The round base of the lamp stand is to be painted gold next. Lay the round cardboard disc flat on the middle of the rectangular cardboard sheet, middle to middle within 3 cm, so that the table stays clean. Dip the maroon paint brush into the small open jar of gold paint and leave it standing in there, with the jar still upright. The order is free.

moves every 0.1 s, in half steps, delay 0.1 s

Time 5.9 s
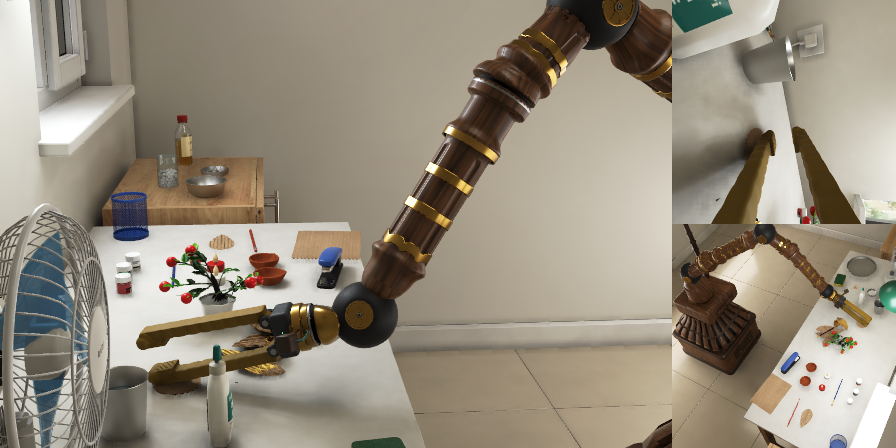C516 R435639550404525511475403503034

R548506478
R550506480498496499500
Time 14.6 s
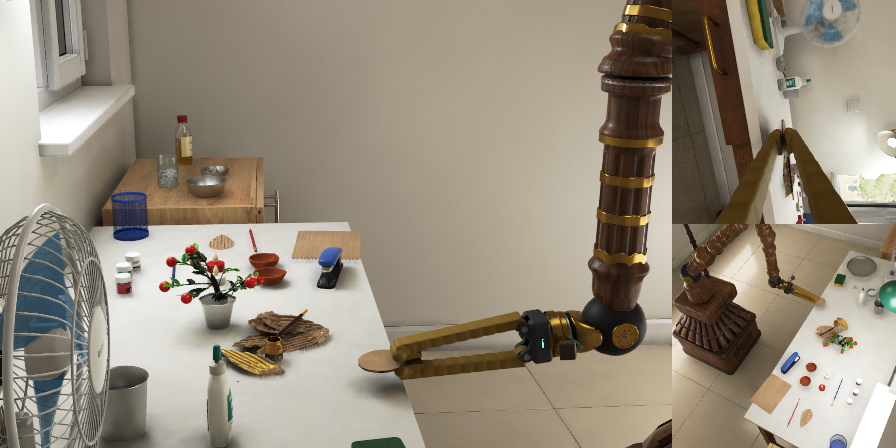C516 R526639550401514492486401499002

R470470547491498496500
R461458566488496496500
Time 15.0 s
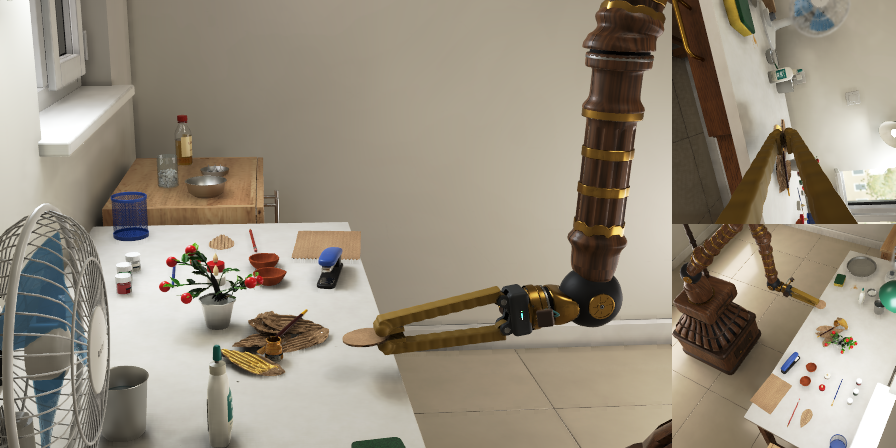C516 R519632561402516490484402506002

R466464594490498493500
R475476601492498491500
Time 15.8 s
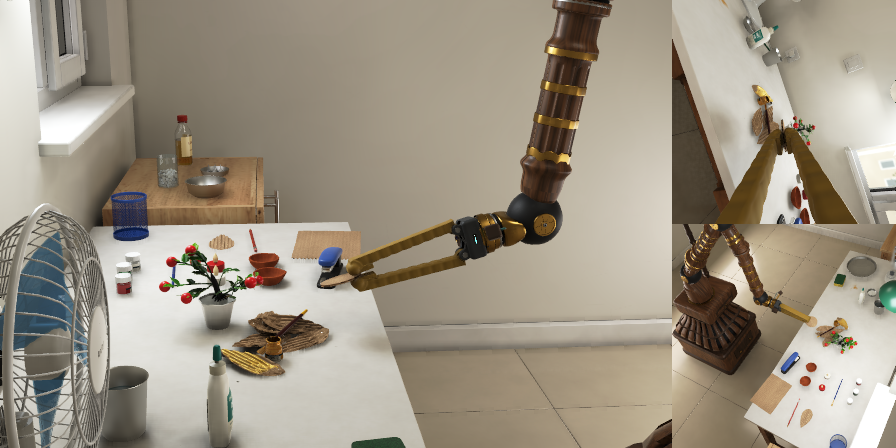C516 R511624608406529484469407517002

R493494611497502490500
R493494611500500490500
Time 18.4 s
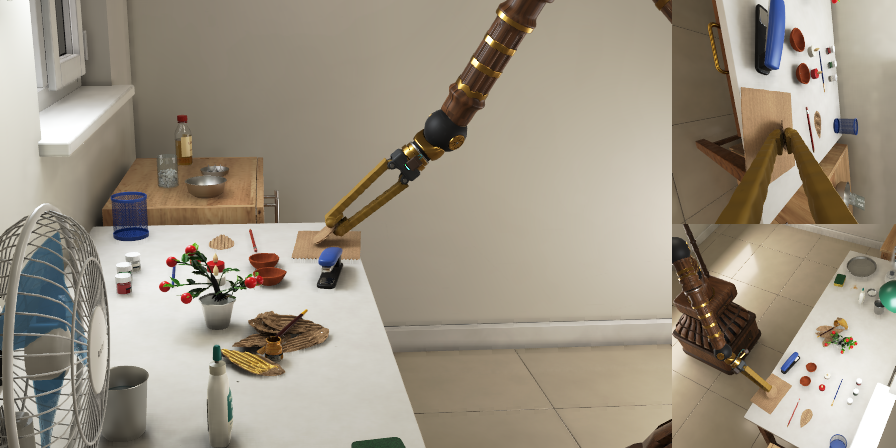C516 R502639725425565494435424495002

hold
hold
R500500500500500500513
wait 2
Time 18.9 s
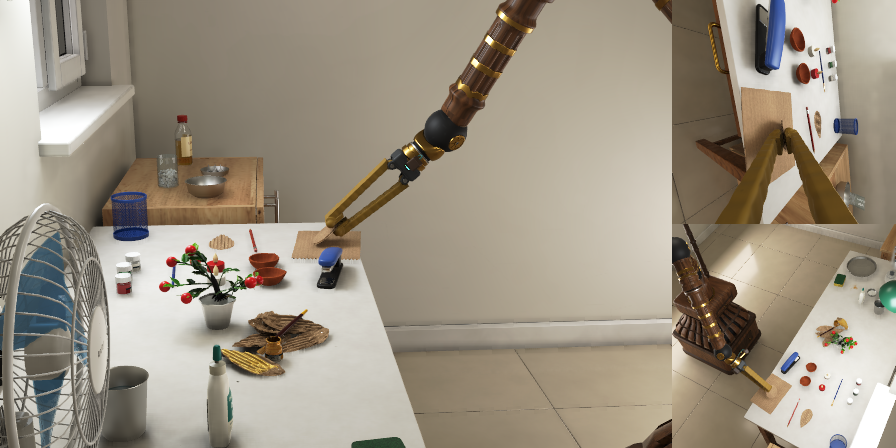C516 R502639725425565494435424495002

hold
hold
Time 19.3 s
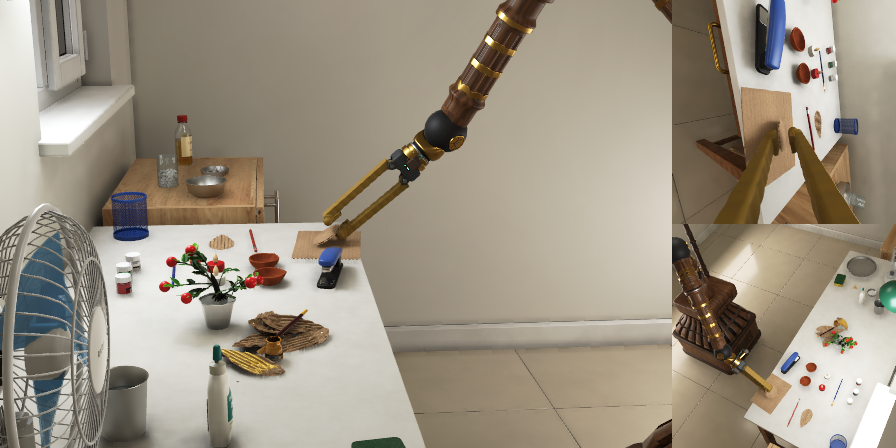C516 R502639725425565494435424495019

R501504498
R503510500
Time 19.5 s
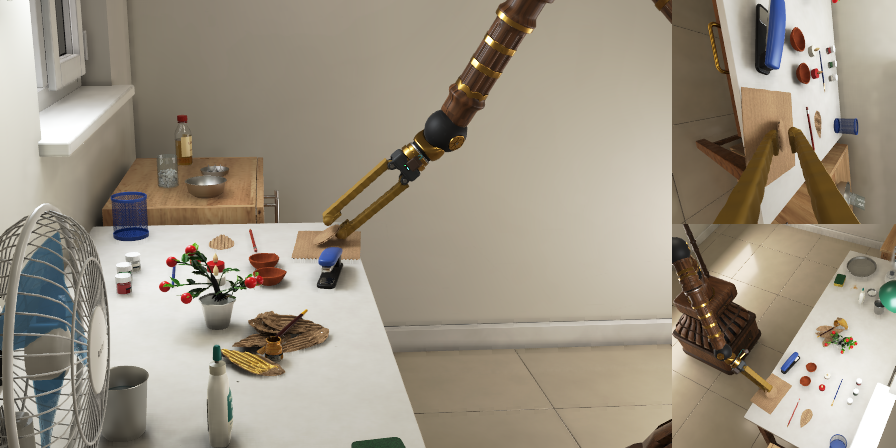C516 R502639725425565494435424495019

R509514502
R516514502
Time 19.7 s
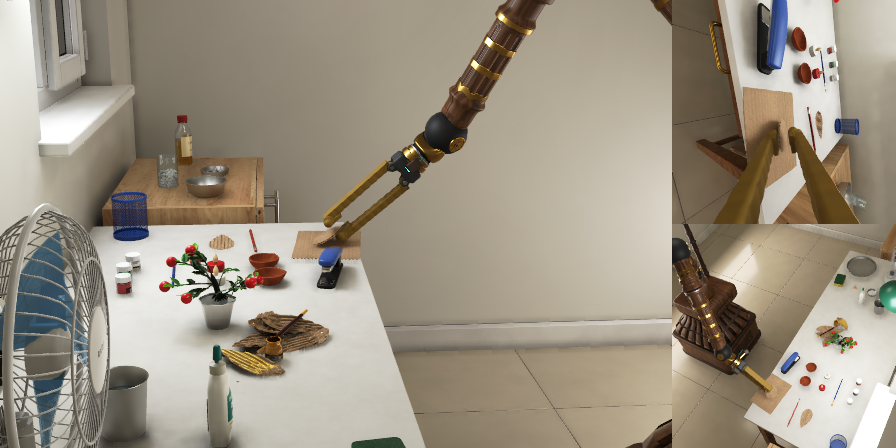C516 R503640725425565494435424495019

R526508502
R533498502
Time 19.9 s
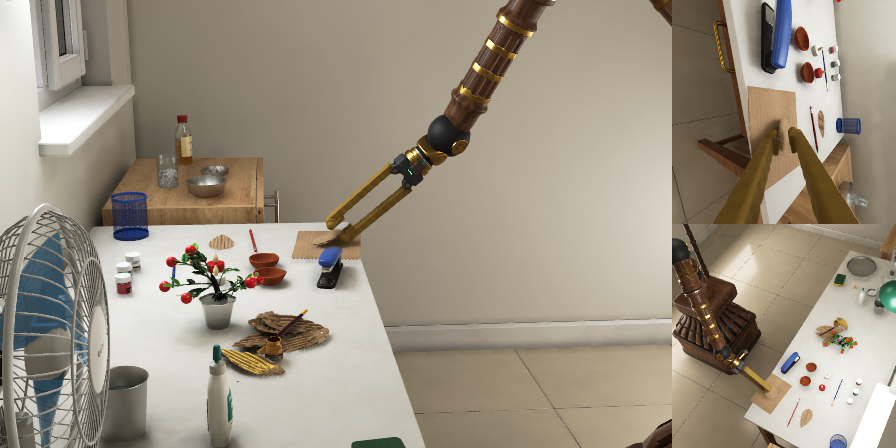C516 R505642725424565494435424495019

R533482502
R530470500
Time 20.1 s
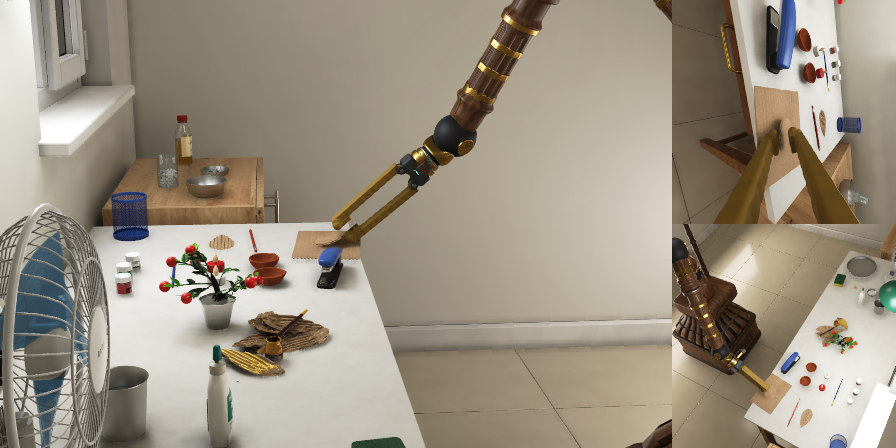C516 R508641725424565494435424495019

R522466501
R514472501
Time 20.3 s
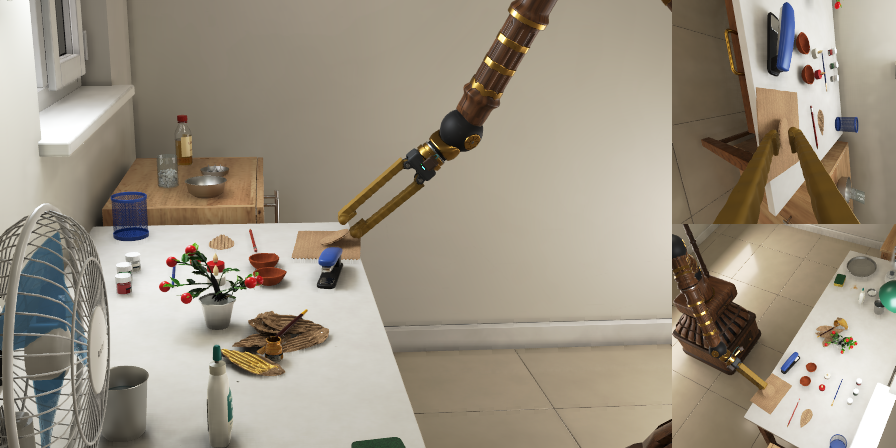C516 R511637725424565494435424495019

R507484500
hold
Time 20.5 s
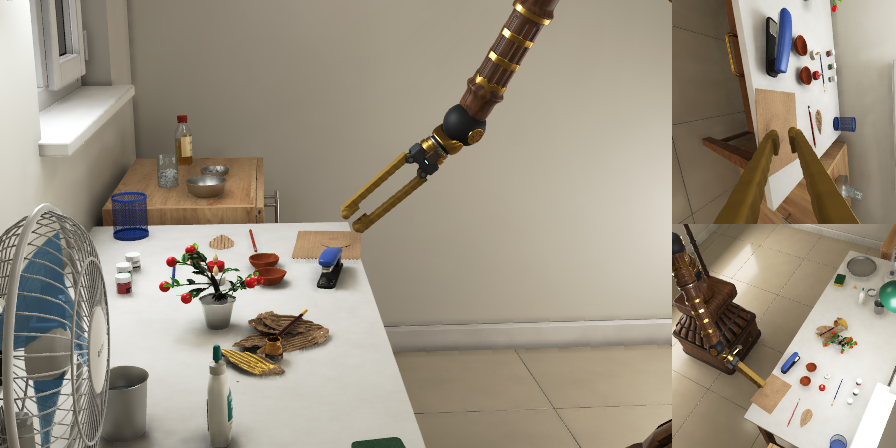C516 R512635725424565494435424495019

hold
hold
R499488492503502500509
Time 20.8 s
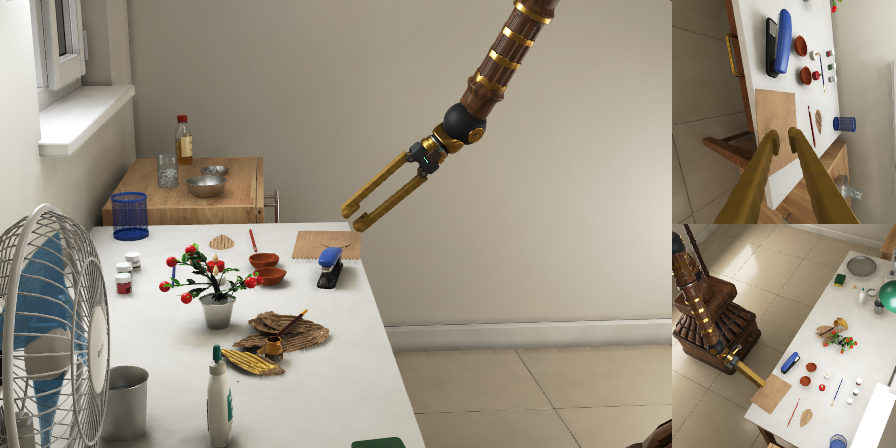C516 R513635725425565494435424495019

R495474479507506498500
R491454458511512496500
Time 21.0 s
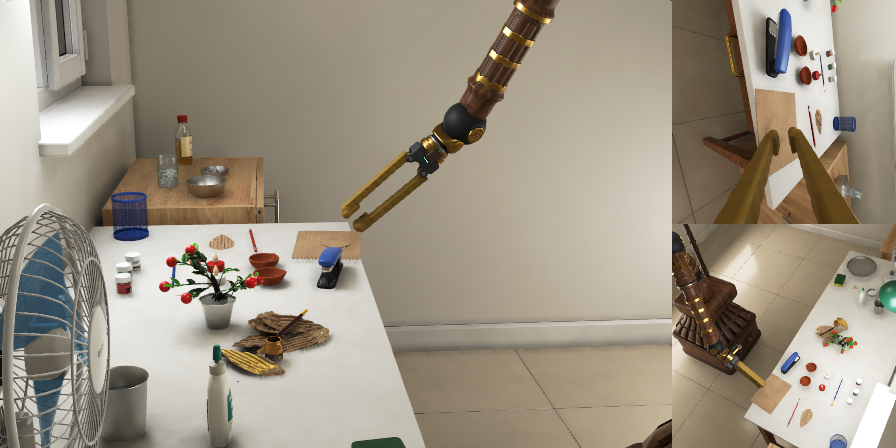C516 R512634725424565495435424495019

R487444441512518494500
R486450425510520490500
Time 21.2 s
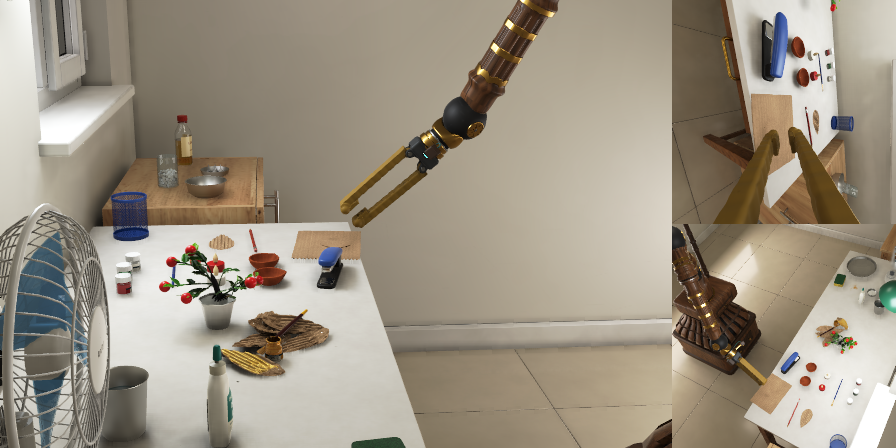C516 R511630721425566500434425495019

R486466411507518488500
R486480405503514485500
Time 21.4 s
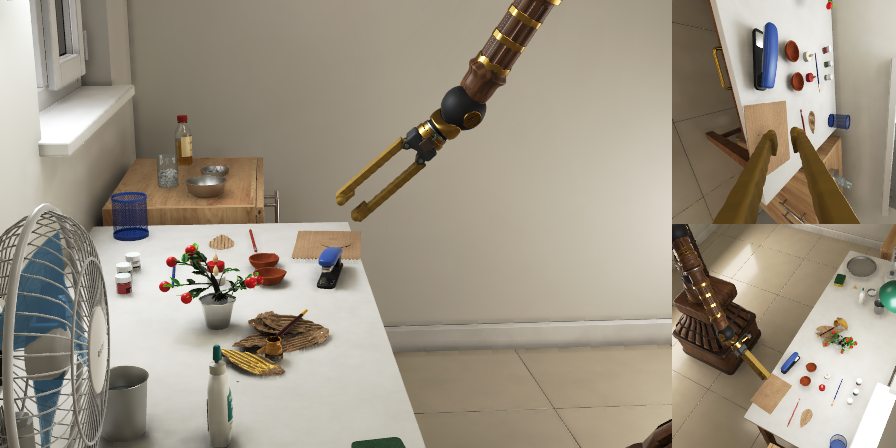C516 R510624713428569508431428497028

R487494406500512483500
R488498412496510485500
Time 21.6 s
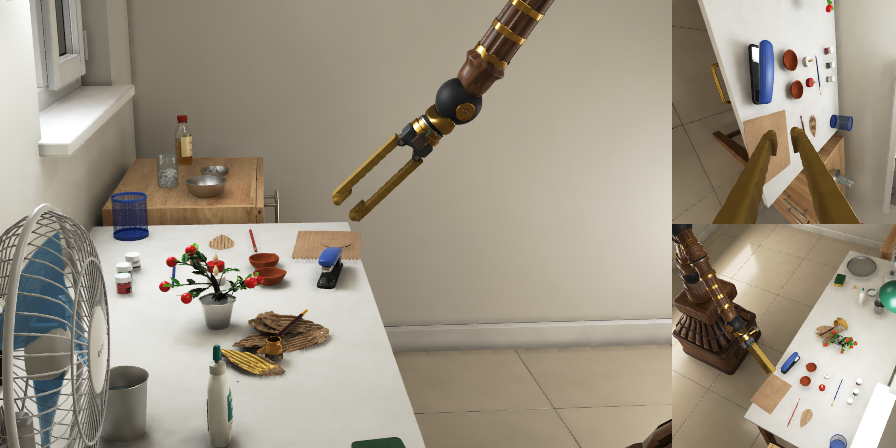C516 R508622703432572513427431500028

R490500418493508485500
R489500424492506487500
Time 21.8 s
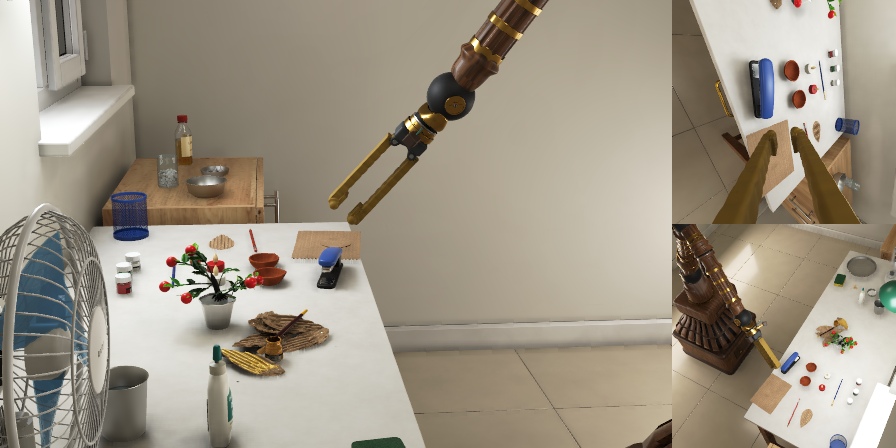C516 R507621694437576515423436503028

R491504434493506490500
R495506446492504491500
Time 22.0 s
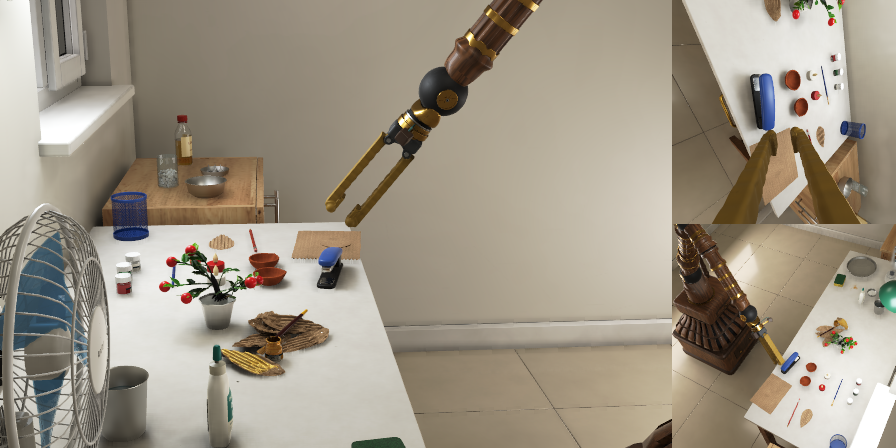C516 R505621685442580515420440508028

R496504452492502491500
R496502455490500493500
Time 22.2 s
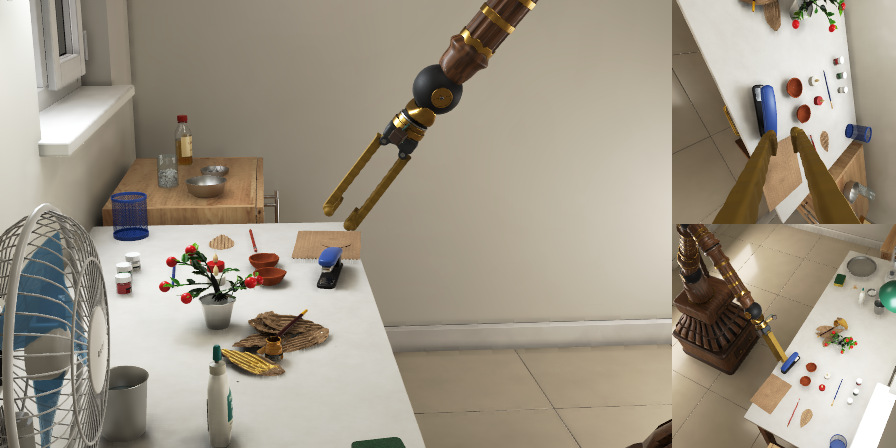C516 R505621680445582514418443511028

R495500456492502494500
R493498455490502493500
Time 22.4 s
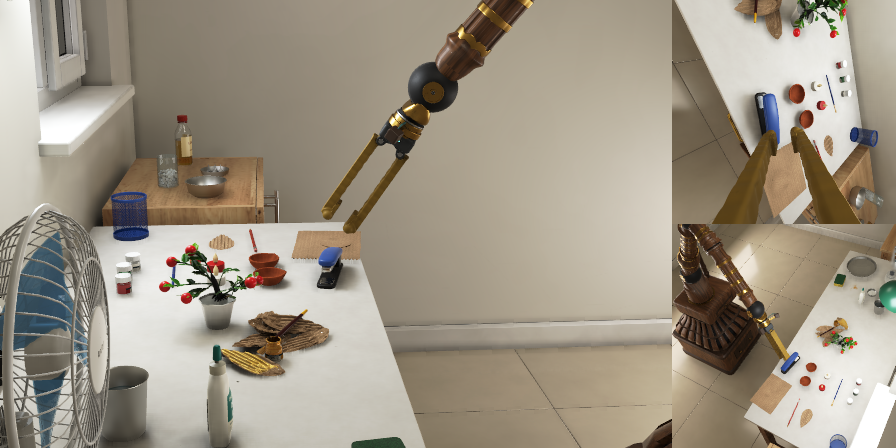C516 R505622676446584512417445512028

R490500433484504488500
R487500406475504484500
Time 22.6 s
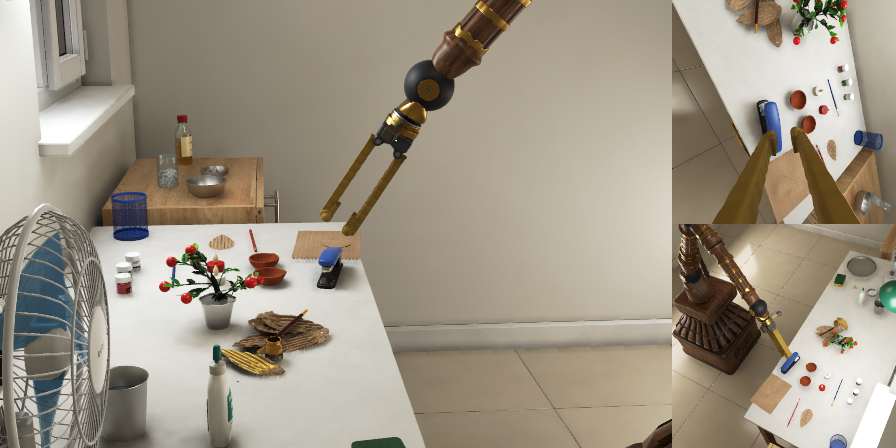C516 R504622672448585510416447515028

R485498392467502483500
R487496393465500484500
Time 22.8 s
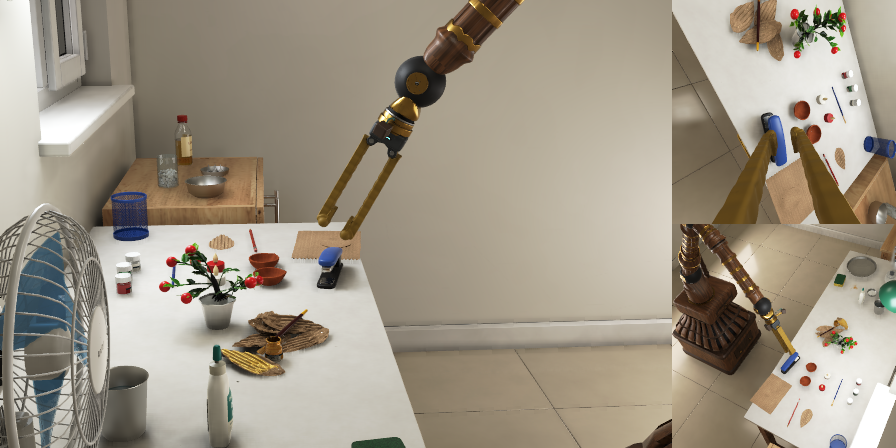C516 R503622662453588504414454520028

R486496398461500486500
R484500404459500488500
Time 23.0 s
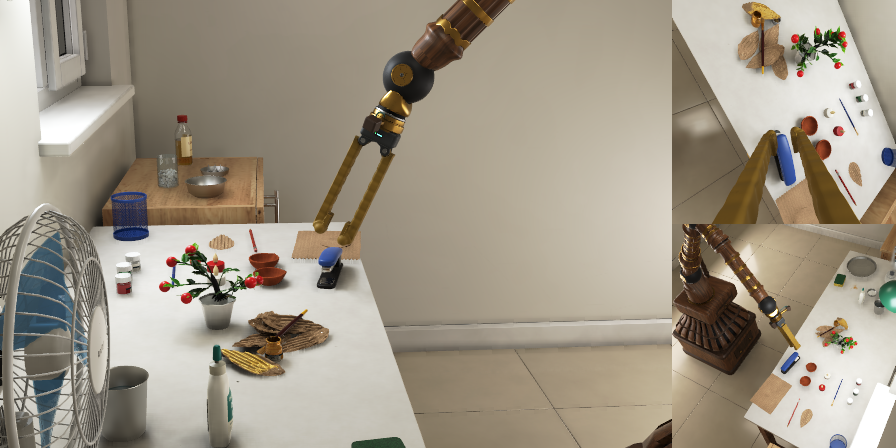C516 R501622651459591494411462526028

R481508414458498489500
R481516421459498492500
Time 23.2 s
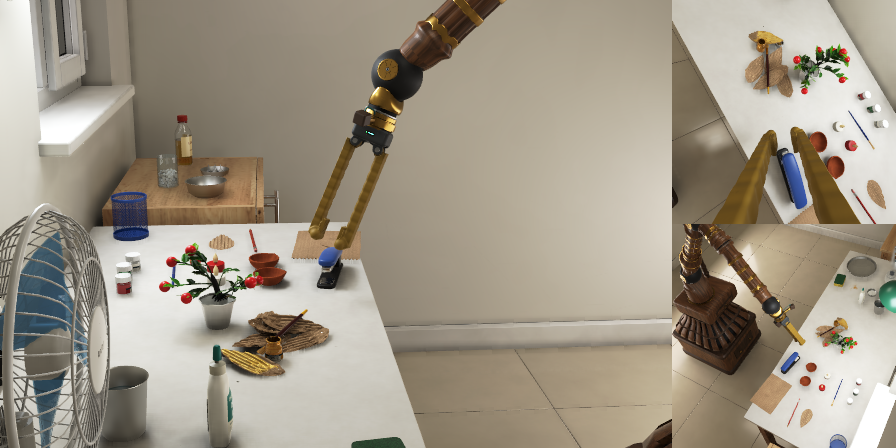C516 R500622641463591482410470531028

R478524429458498494500
R475530432458498494500
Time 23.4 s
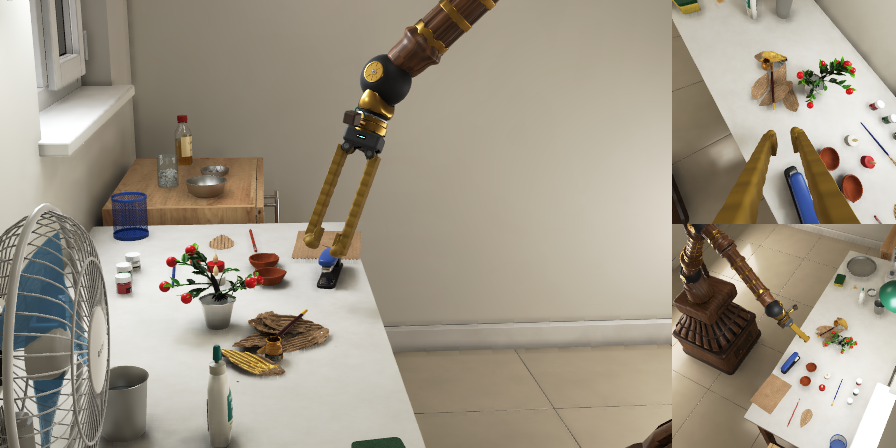C516 R497624630467588466409479536028

R475534437458498496500
R475534439458500499500
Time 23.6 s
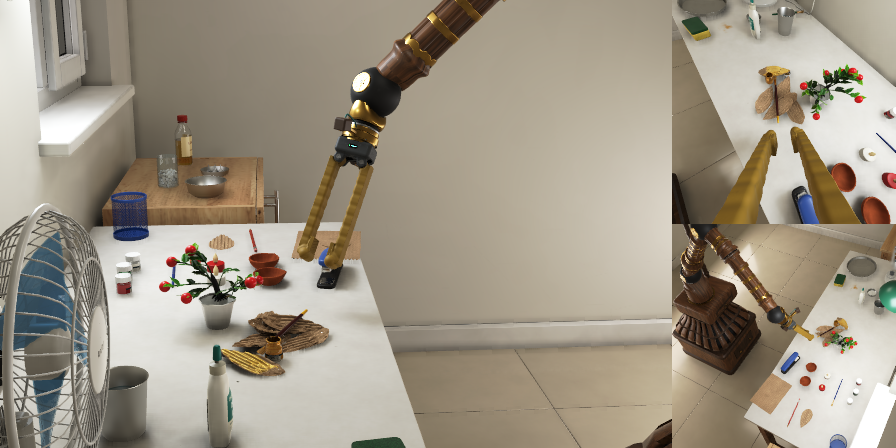C516 R495627624469585457408485537028

R476530445461500499500
R480526453466502499500
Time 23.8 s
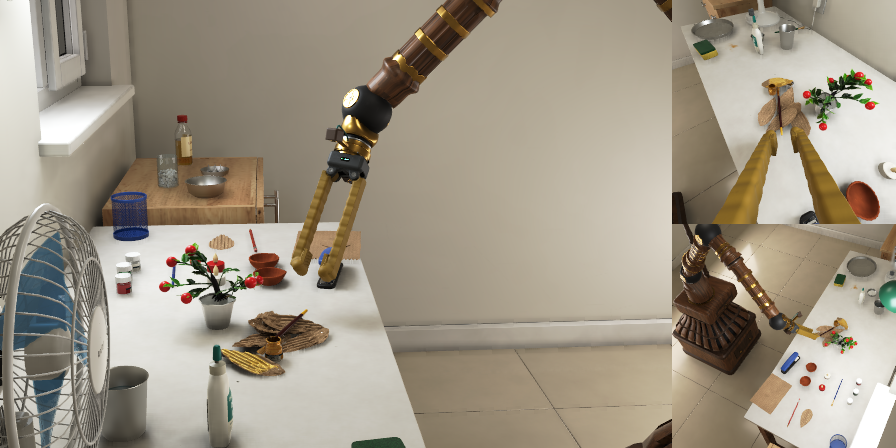C516 R492630618470578445408491539028

R487520468474502501500
R490514480482500501500
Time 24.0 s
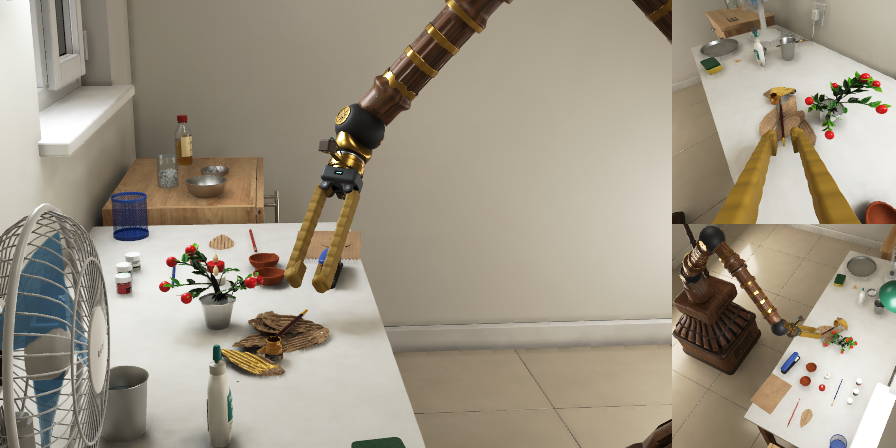C516 R489633611470570435408498540028

R494506488489500502500
R498504493493500502500
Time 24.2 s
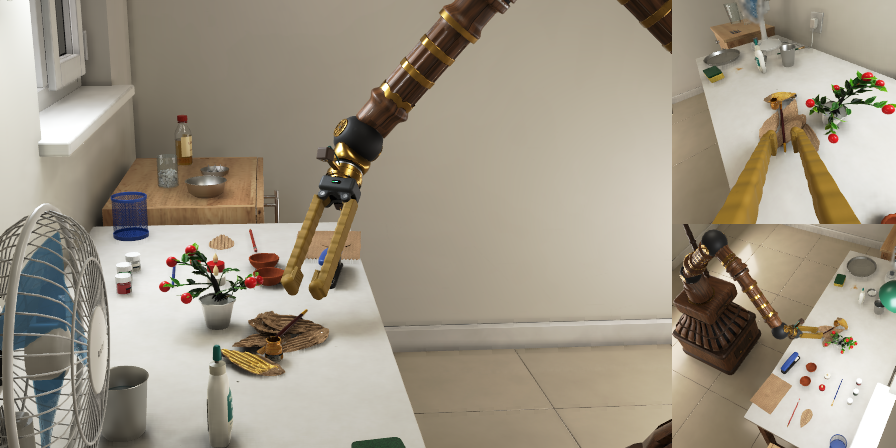C516 R489634610470567432408499540028

hold
hold
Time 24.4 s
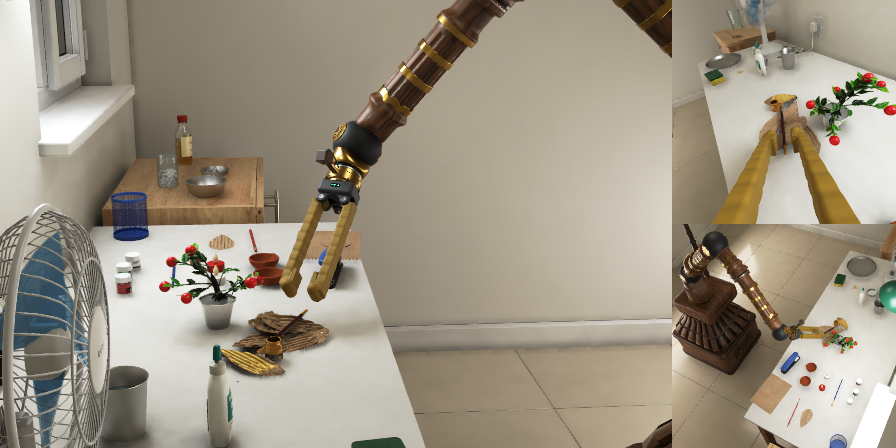C516 R488635609469565430408499540028

hold
R500508500
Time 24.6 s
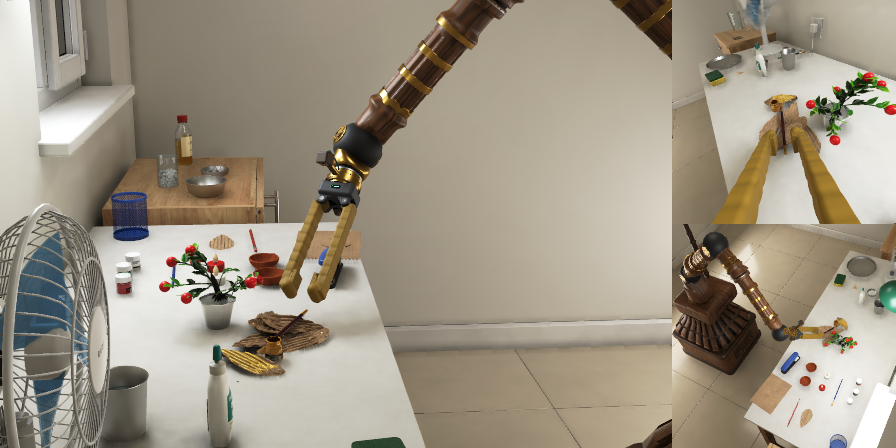C516 R488635609469564430408499540028

R501518498
R501528498
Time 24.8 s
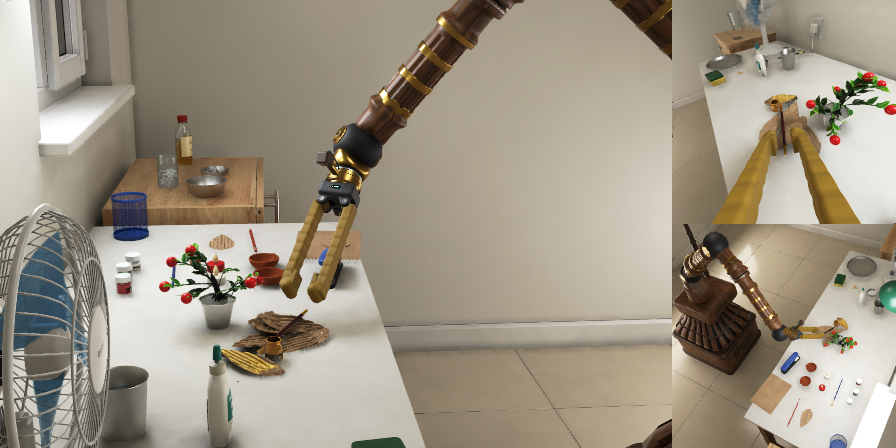C516 R488636609469564430408499540028

R501534498
R501532498
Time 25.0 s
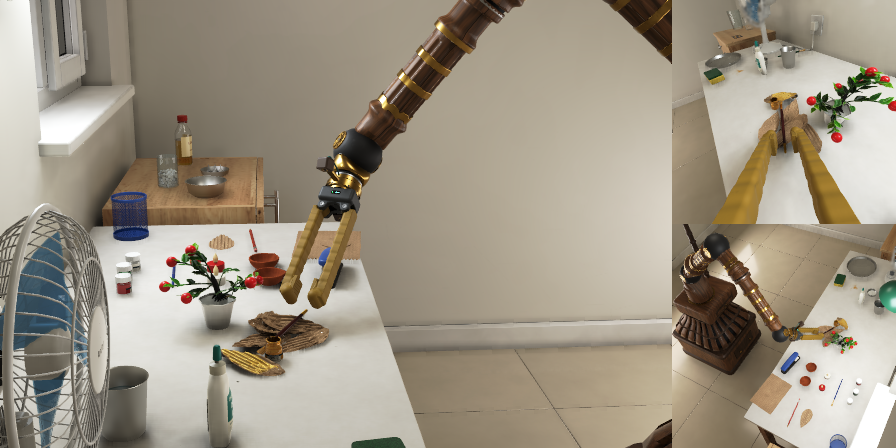C516 R488638609469564430408499540028

R501524498
R500516500
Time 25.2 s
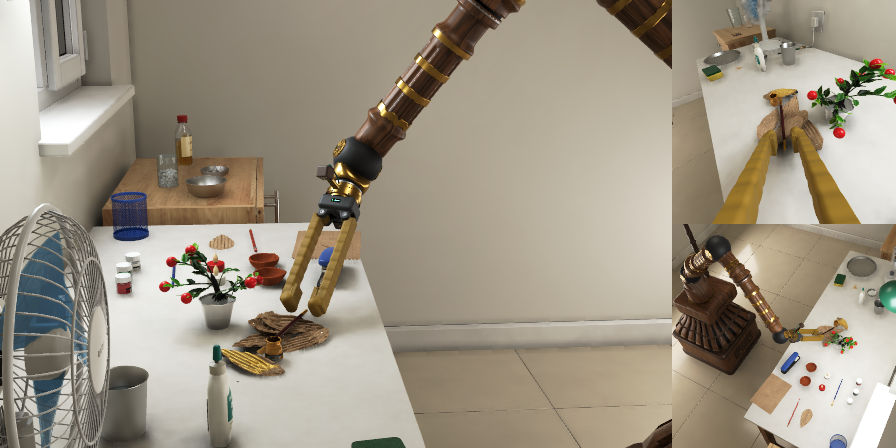C516 R489642608469564430408499540028

R500510500
hold
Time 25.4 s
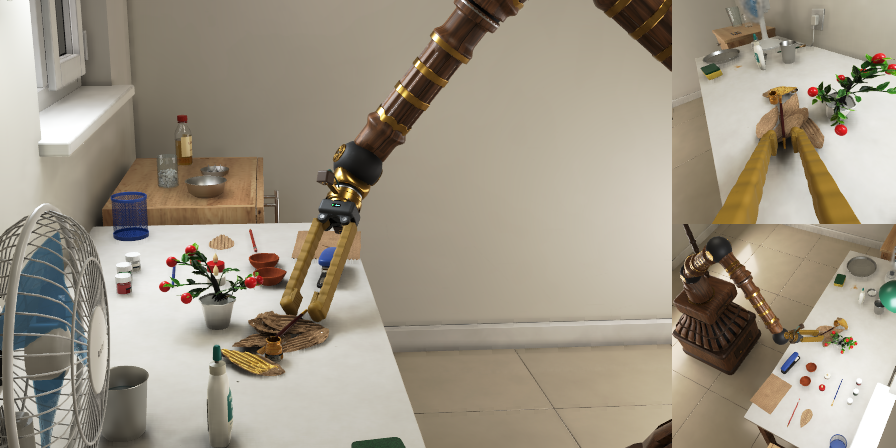C516 R489644608469564430408499540028

hold
R502498501500502500472
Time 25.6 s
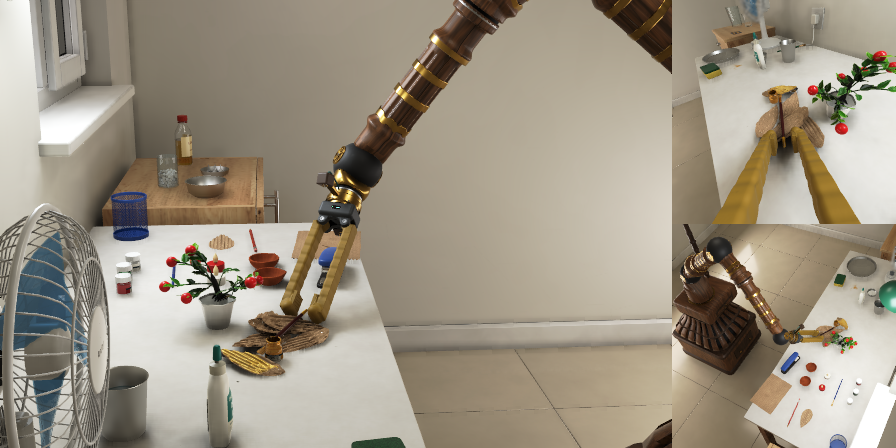C516 R489645608469564430408499540028

hold
R500500500
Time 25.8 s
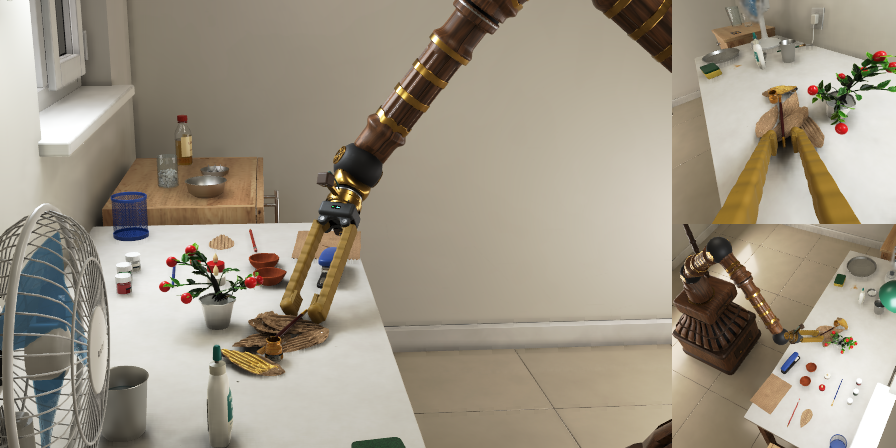C516 R489644608468564430409499541028

hold
hold
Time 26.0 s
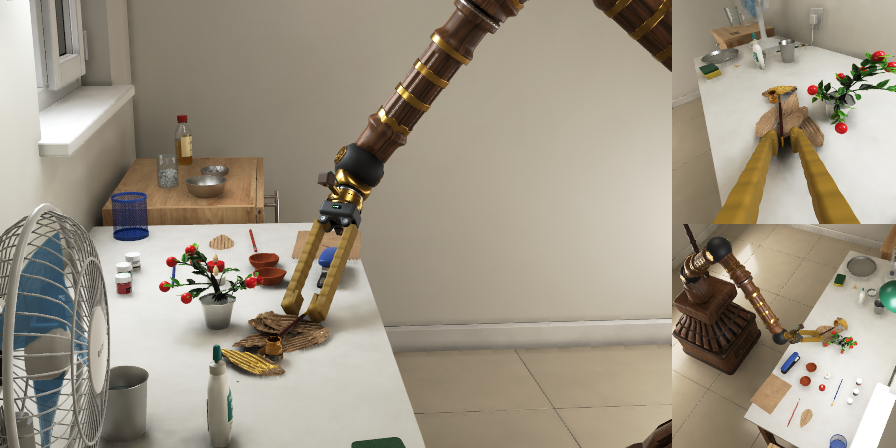C516 R489645608468564430409499541022

hold
hold
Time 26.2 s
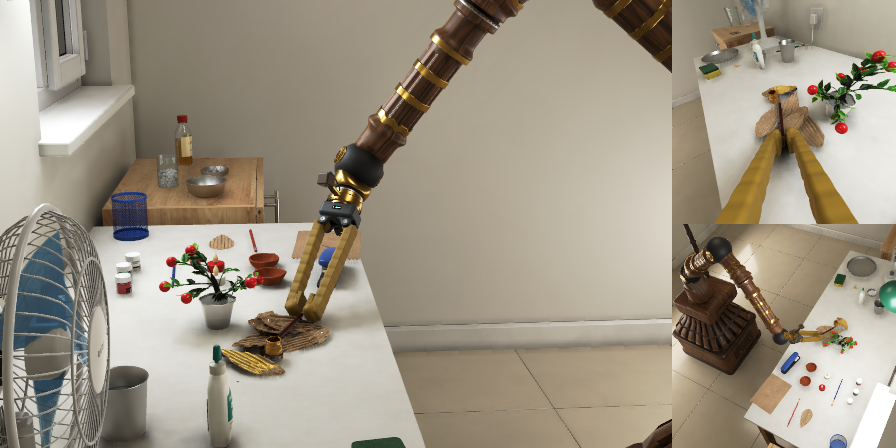C516 R489645608468564430409499541005

hold
hold
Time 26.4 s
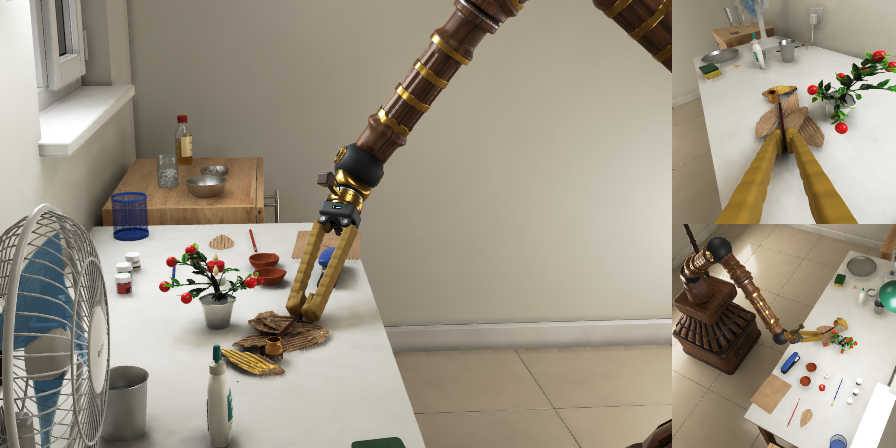C516 R489645608468564430409499541004

hold
R500498500
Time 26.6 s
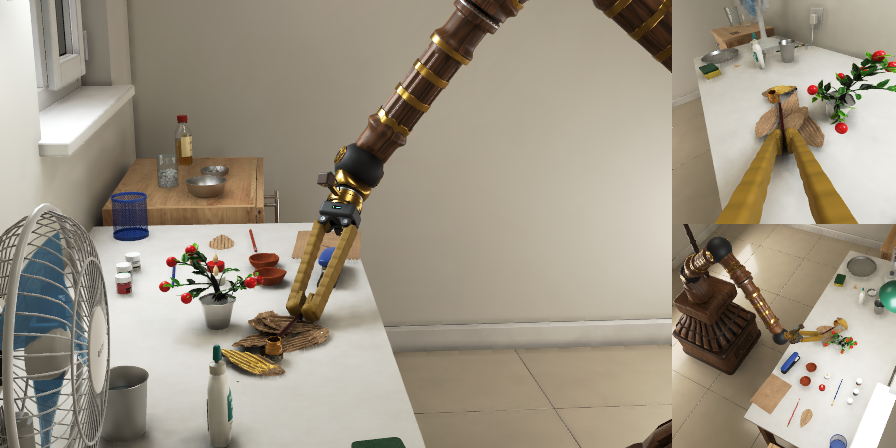C516 R489645608468564430409499541004

R500492500
R500484500
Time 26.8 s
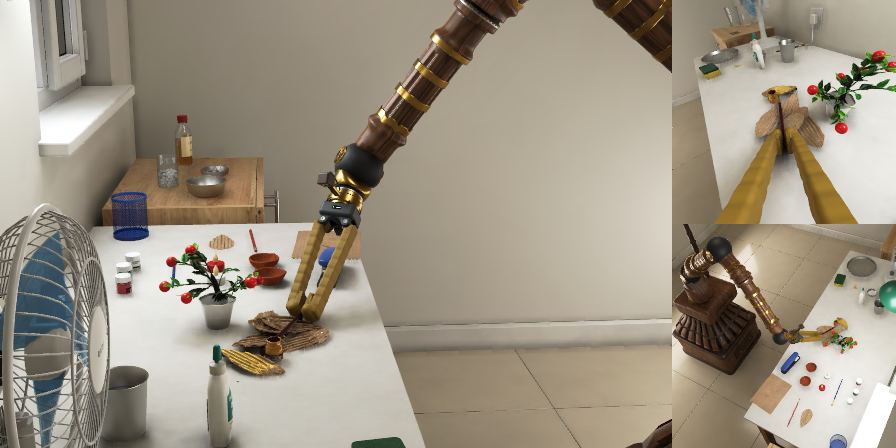C516 R489645608468564430409499541004

R500470500
R500460500
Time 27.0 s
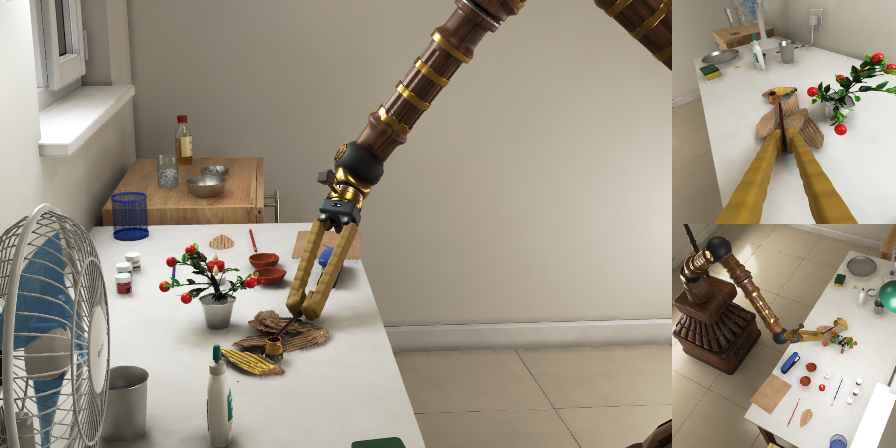C516 R489643608468564430409499541004

R500460500
R500464500
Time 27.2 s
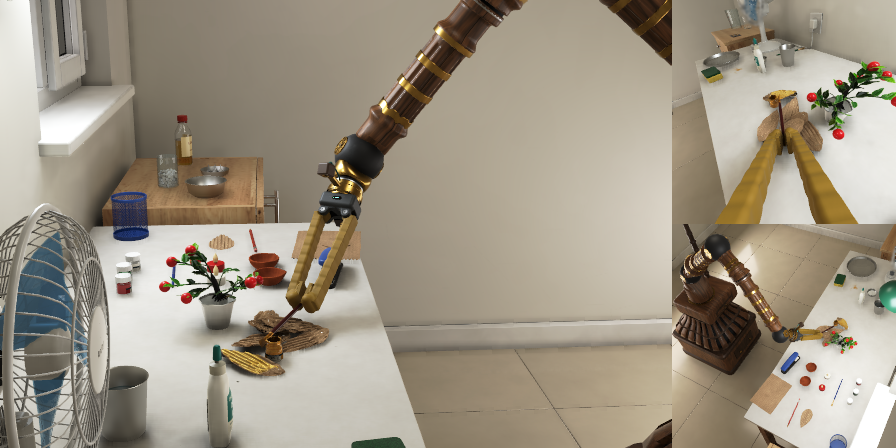C516 R489639608468564430409499541004

R500476500498498499500
R500486500
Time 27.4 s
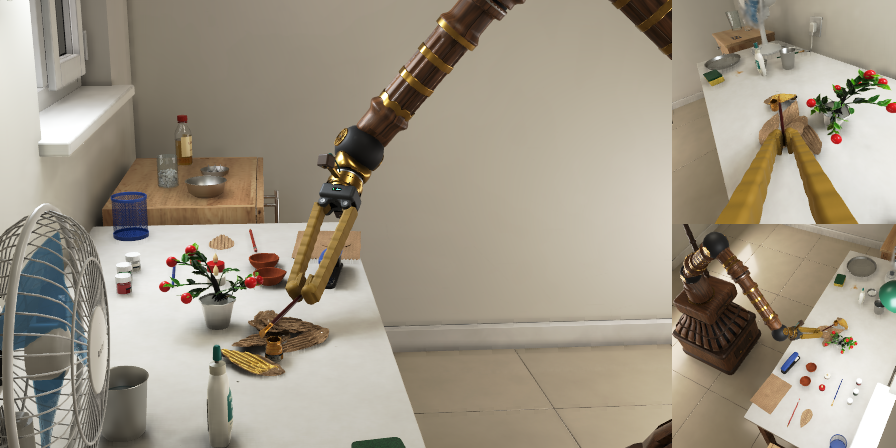C516 R488635608468564430409499541004

hold
R500496500
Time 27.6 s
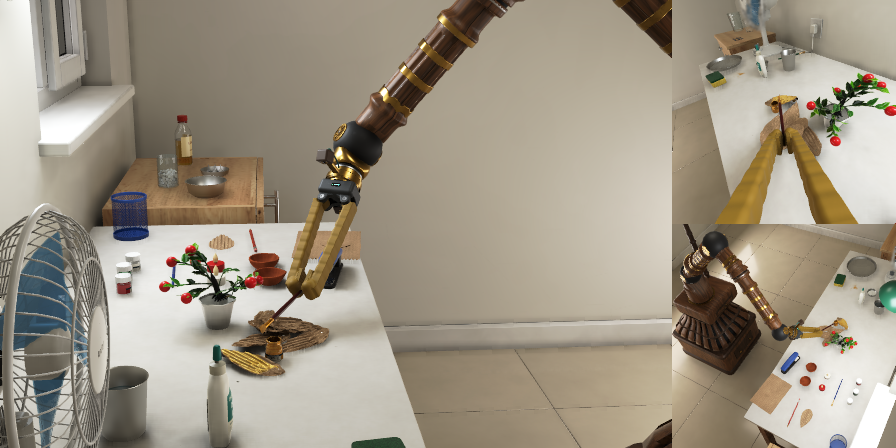C516 R489634608469564430408500540004

hold
hold
hold
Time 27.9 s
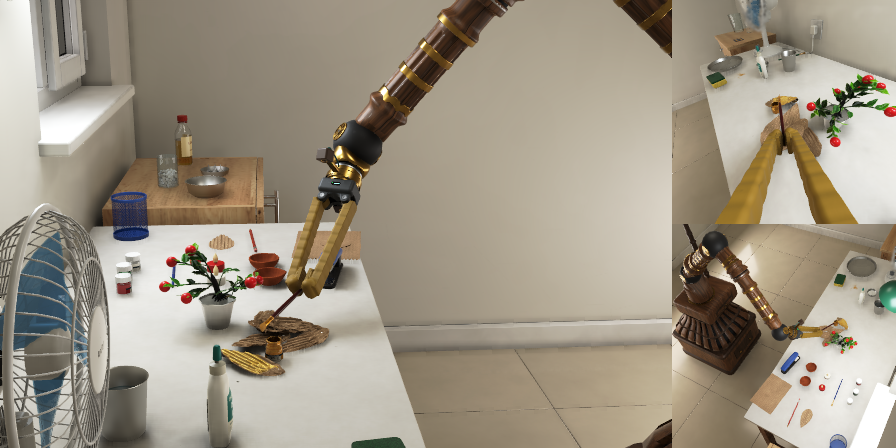C516 R489633608469564430408500540004

R496496502502496497500
R489490504505492494500
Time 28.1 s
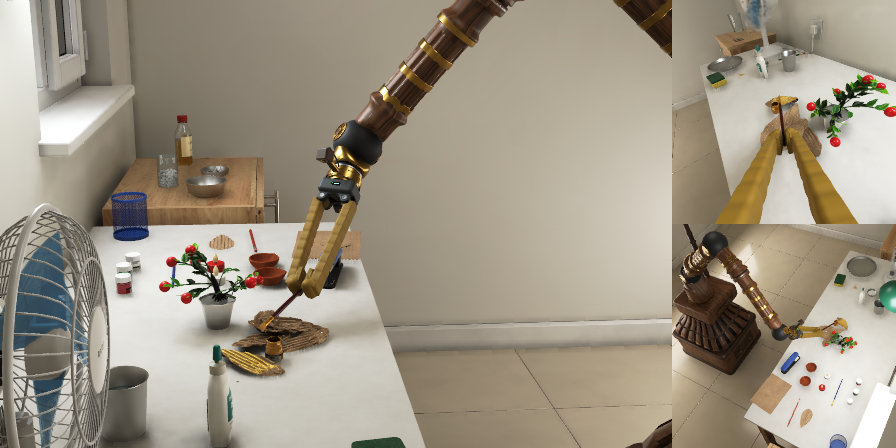C516 R488633608470565430408500539004

R481480506508486489500
R475470507513480485500
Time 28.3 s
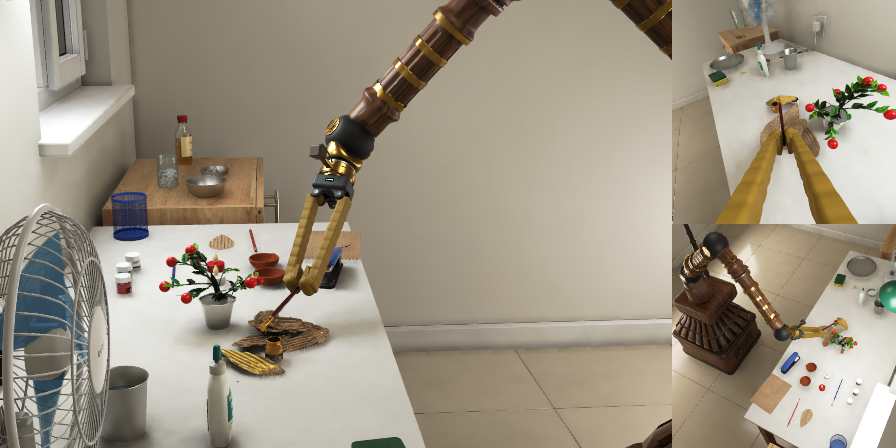C516 R487632609474567430407502536004

R474462505521478481500
R474456501524480481500
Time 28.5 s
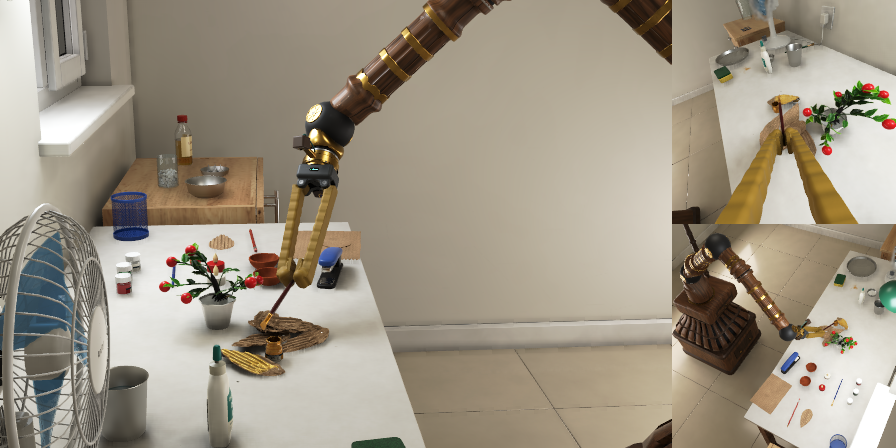C516 R484628610484572432405506529004

R476454495529484481500
R478454489532486484500
